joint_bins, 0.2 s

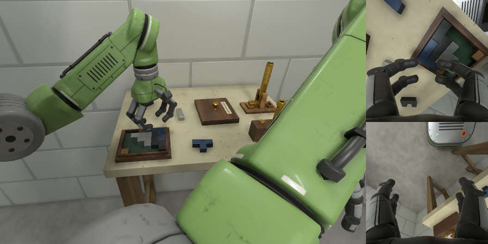R joints 7 -39 77 79 108 161 11, 393 -236 106, 0 0 -100, 0 100 0, 126, tips 18 -74 147, 18 74 147, -18 74 147, -18 -74 147. L joints -8 -16 34 102 112 157 111, 413 148 47, 6 -1 -100, -98 17 -6, 34, tips 18 25 131, 18 -25 131, -18 -25 131, -18 25 131. Torso joints 684. Base. Camera 112 -220 383, 62 53 -58, 65 -76 0

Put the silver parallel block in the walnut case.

128 128 128 128 128 128 128 255 128 128 128 128 128 128 128 128 128 128 128 128 133 154 131 93 132 125 95 68 128 128 128 128 128 128 128 128 128 128 128 128 128 128 128 128
